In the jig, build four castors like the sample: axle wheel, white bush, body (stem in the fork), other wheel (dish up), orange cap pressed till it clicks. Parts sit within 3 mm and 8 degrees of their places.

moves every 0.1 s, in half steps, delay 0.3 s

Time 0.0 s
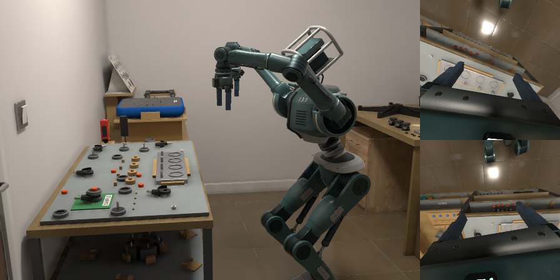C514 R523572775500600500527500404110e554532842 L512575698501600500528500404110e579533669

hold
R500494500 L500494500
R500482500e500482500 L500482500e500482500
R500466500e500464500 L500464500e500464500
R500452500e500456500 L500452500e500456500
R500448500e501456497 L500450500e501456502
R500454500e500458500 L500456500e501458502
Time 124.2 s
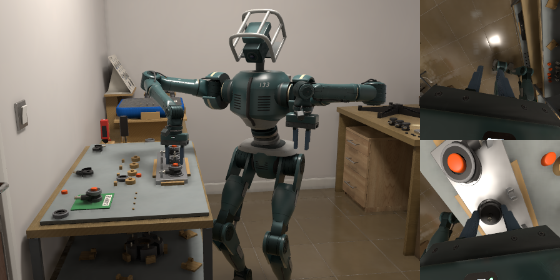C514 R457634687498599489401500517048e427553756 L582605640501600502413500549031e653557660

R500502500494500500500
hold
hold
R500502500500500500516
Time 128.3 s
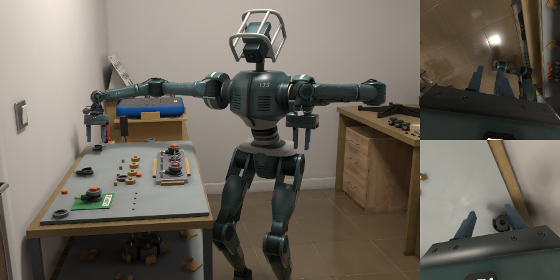C514 R355628769498597476401501514064e429566800 L582605640501600502413500549031e653557660

R500500500
hold
R500504500
R503524501
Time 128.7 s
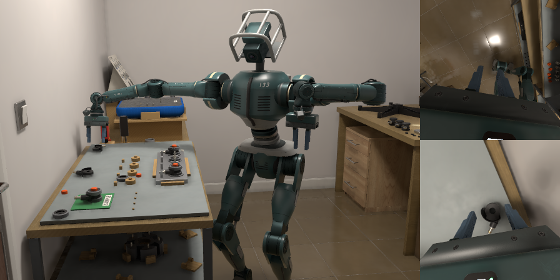C514 R353630776497597476401500514064e428566799 L582605640501600502413500549031e653557660

R503544503
R503542503501500497500
R501528502
R500514500
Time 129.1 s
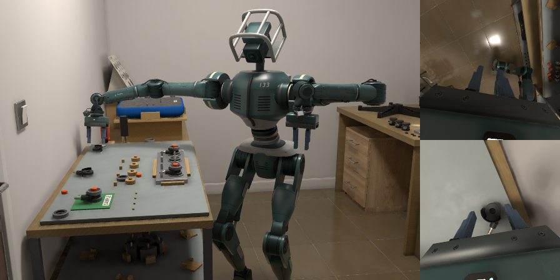C514 R354634776497597476401500514064e428567799 L582605640501600502413500549031e653557660

R500504500
hold
hold
R500500500500500500460
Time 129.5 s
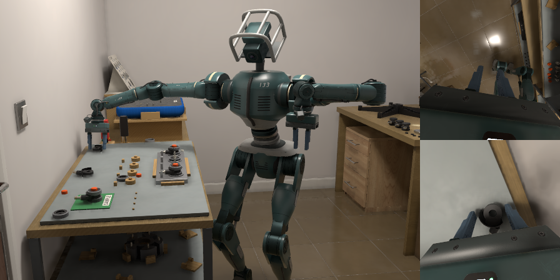C514 R354639777498597476401501514064e428568797 L582605640501600502413500549031e653557660

R500500500500500500460
R500500500500500500460
R500500500500500500460
R500500500500500500490
R500500500500500500490
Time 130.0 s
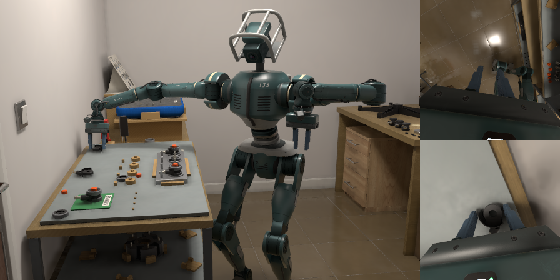C514 R354639777498597476401501514049e428568797 L582605640501600502413500549031e653557660

R500500500500500500490
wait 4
R509480478500488500500
R520460453502474499500
R532460428502464499500
R542472412501456497500
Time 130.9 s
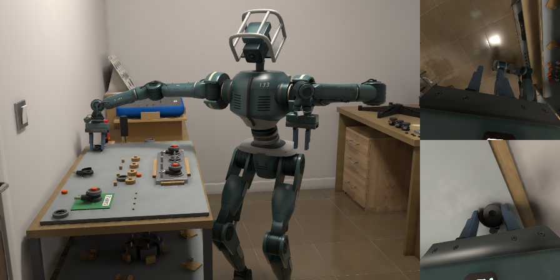C514 R354637775499597476401501510048e428568797 L581605640501600502413500549031e653557660

R549480407503448497500
R555482407504446499500
R561482412502444499500
R567482416502442499500e494484477
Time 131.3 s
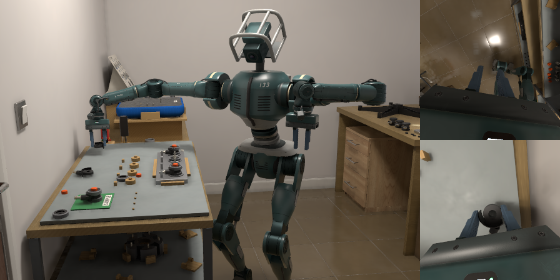C514 R363631757507597479403503478048e427565796 L582605640501600502413500549031e653557660

R570484421504440499500e495480474
R575482424504438499500
R582482432502438499500
R587482439503436501500
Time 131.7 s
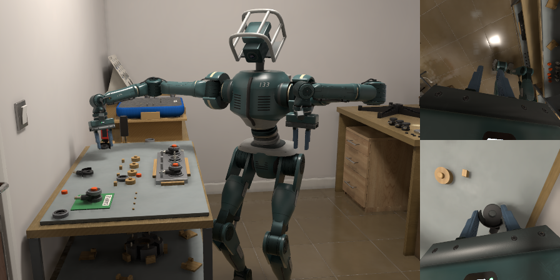C514 R377627738515598487422504438048e426562791 L582605640501600502413500549031e653557660

R590484448503436501500
R594484453503438501500
R597482461503440501500
R599482468504438501500e499486484
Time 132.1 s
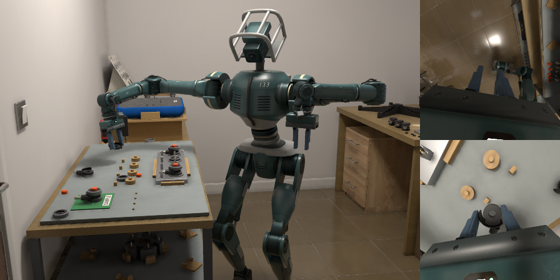C514 R395623724519598497460505409048e426560787 L582605640501600502413500549031e653557660

R602482476503440501500e499484485
R602484482503442501500e501482483
R602484489503444501500
R604484494501446502500
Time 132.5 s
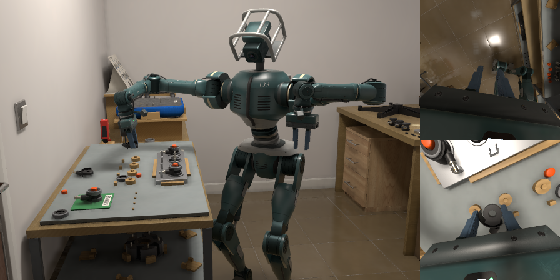C514 R417619716516598508505507400048e425557784 L582605640501600502413500549031e653556660

R606494500501450502500
R603508505501452502500
R591526507500458500500
R574540507500468500500
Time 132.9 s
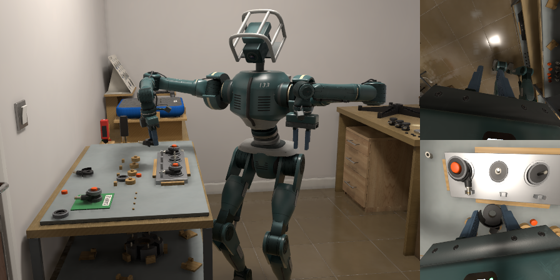C514 R440617714509599514545509411048e425555780 L582605640501600502413500549031e653557660

R542548505500482500500
R513548502
R500530500e499502496
hold
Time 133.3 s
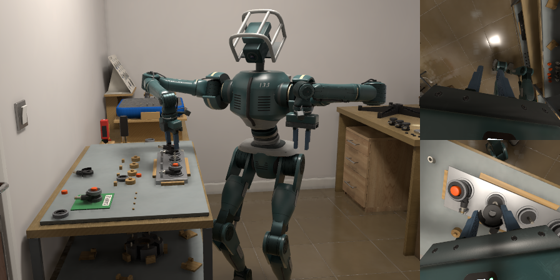C514 R455624715504599516566510425048e425556774 L582605640501600502413500549031e653557660

hold
R500500500
hold
R502504499
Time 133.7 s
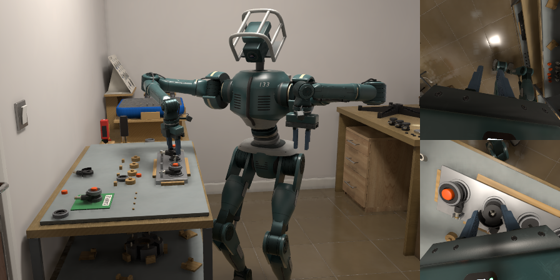C514 R455628715504599516566509425048e425556773 L582605640501600502413500549031e653557660

R504508499
R504508499
R502506499
R498504501
R494502500501500497500
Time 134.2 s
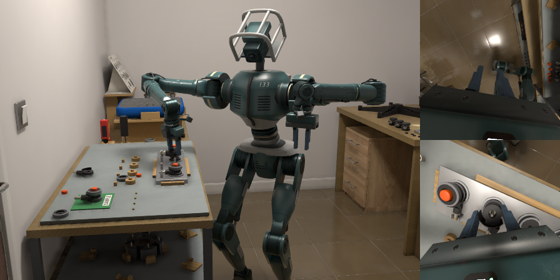C514 R456629715504599516565509425048e425556773 L582605640501600502413500549031e653557660

R496502499501500491500
R499504498501500485500
R500512500501500483500
R502516499501502485500
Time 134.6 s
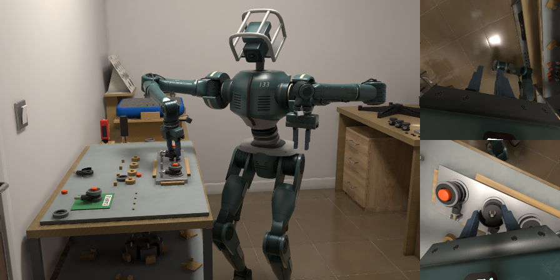C514 R455630715507598517566508425048e425557773 L582605640501600502413500549031e653557660

R502510499501502491500
hold
hold
R500500500500500500515
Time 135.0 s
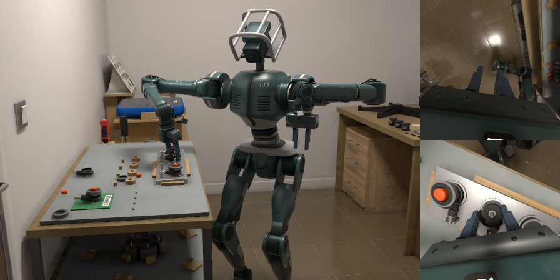C514 R456633715518597517566501425048e424559774 L582605640501600502413500549031e653557660

hold
hold
hold
hold
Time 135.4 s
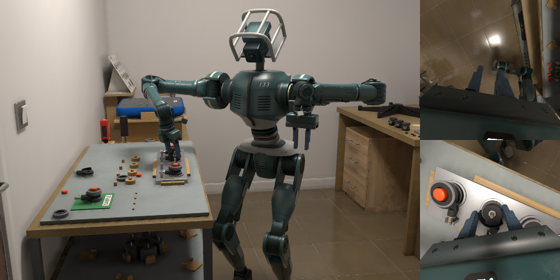C514 R456633715518597517566501425062e424559774 L582605640501600502413500549031e653557660

hold
R500474500500500500503
R497448497
R483436480498508501500
R466440461497518503500
R450460445496526506500e503480478
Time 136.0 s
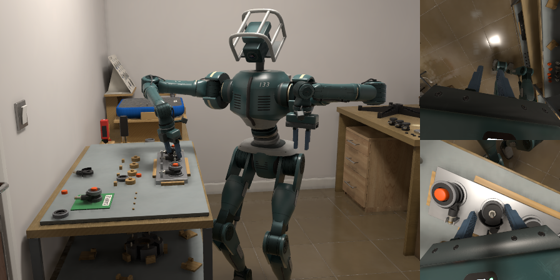C514 R455629715518597517566501425066e425558775 L582605640501600502413500549031e653557660

R441480433496532508500e503484465
R439496432496532508500e504488461
R442508435494532508500
R443514437495532510500
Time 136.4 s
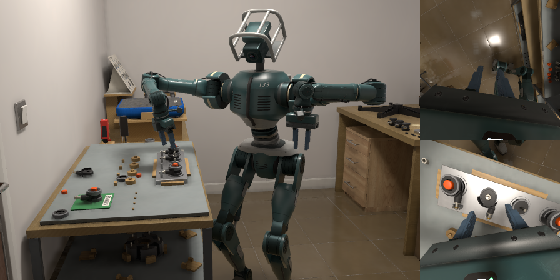C514 R447618706517598512553501415066e425554771 L582605640501600502413500549031e653557660

R443516439497532510500
R445518438497532510500
R445520438498532511500
R445524438498534511500
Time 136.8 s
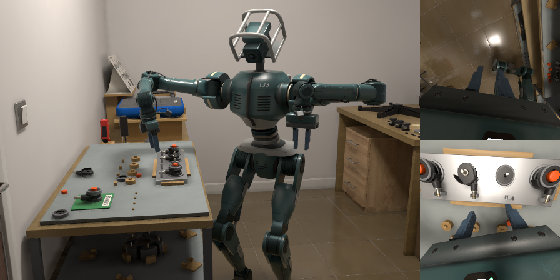C514 R434619692513599506531501405066e426554761 L582605640501600502413500549031e653557660

R443528437498532511500
R440532436499532511500
R441534433499530509500e532524419
R454540446498524507500e531526430
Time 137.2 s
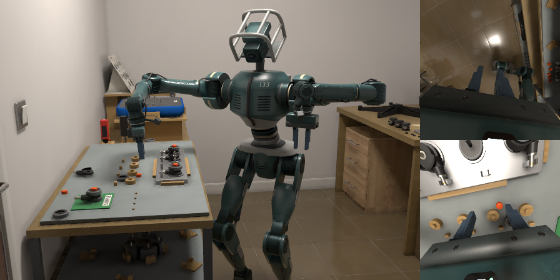C514 R421624678507600502506502400066e429556748 L582605640501600502413500549031e653557660

R467542465500516506500
R482530483499508504500
hold
hold
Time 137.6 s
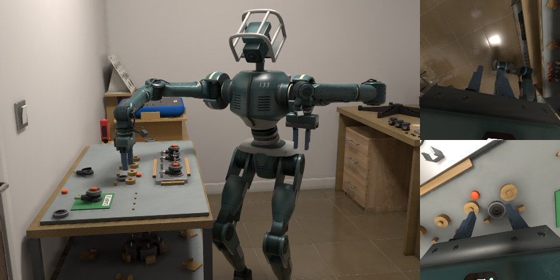C514 R410632666501600501486502401066e436562733 L582605640501600502413500549031e653557660

R500500500
hold
R500504500
R500518500
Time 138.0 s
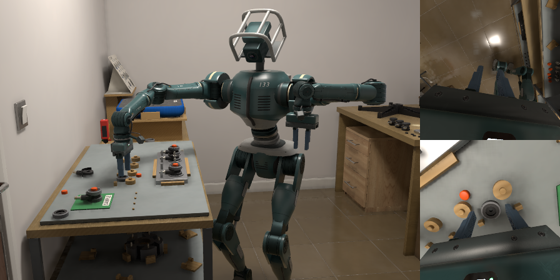C514 R409634665500600501484501401066e436563732 L582605640501600502413500549031e653557660

R498532501
R498532501
R500522500
R502512499
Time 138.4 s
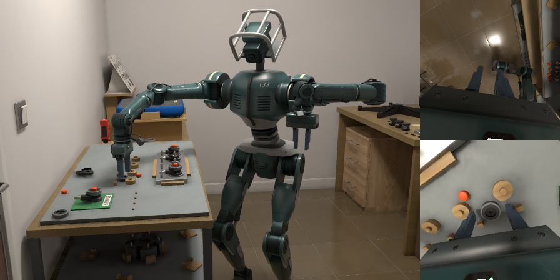C514 R408638665500600501484501401066e436565731 L582605640501600502413500549031e653557660

hold
hold
R500498500500500500460
R500498500500500500460
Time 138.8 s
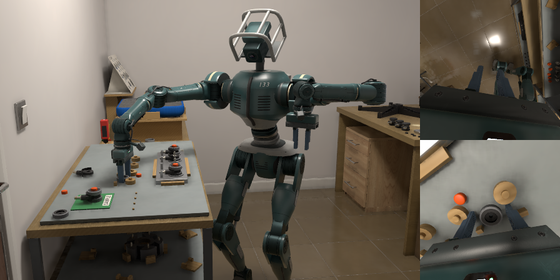C514 R408641665500600501484501401066e437567731 L582605640501600502413500549031e653557660

R500500500500500500460
R500500500500500500460
R500500500500500500490
R500500500500500500490
R500500500500500500490
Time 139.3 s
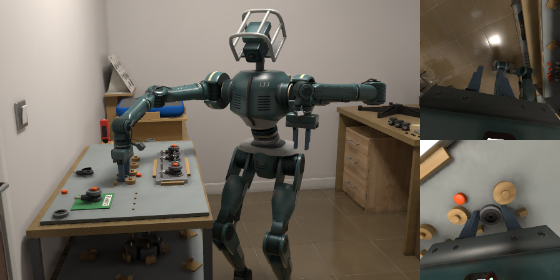C514 R408641665500600501484501401049e437567731 L582605640501600502413500549031e653557660

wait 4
R500472500
R503444503
R520434521500498500500
R539440542500494500500
R553454558502492499500
